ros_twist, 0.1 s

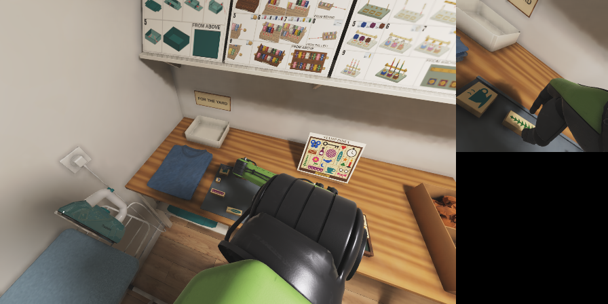R 358 -520 60, 0 -3 -100, 34 -94 3, 18, tips 15 24 124, 15 70 125, 6 44 74, -10 40 66. Base. Head -52 49. Camera 98 -62 828, 41 -52 -75, -78 -62 0

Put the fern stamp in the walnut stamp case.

twist: {linear: {x: 0.002, y: -0.006, z: -0.064}, angular: {x: 0.09, y: 0.03, z: 0.00}}
gripper: {position: 0.018}
thumb: {thumb_x: 0.000, thumb_y: 0.000, thumb_z: 0.000}
index: {index_x: 0.000, index_y: 0.000, index_z: 0.000}
middle: {middle_x: 0.000, middle_y: 0.000, middle_z: 0.000}
ring: {ring_x: 0.000, ring_y: 0.000, ring_z: 0.000}
cmd_vel: {linear: {x: 0.000, y: 0.000}, angular: {z: 0.00}}
head: {pan: 0.00, tilt: 0.00}
